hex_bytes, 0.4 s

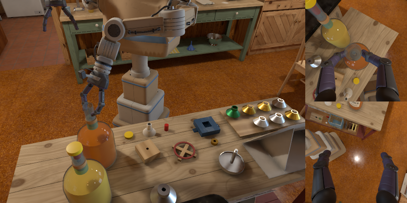R -447 365 1029, 11 90 -42, -86 -12 -49, 126, tips 0 -74 146, 0 74 147. L -232 509 583, -34 81 -48, -79 3 61, 29, tips 0 18 144, 0 -27 146. Base. Camera 1549, 0 63 78, 100 -1 0

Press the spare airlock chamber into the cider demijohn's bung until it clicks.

80C81080E80080080000080080080080080080087D7E8771800800800E3F800800800800800800800800800
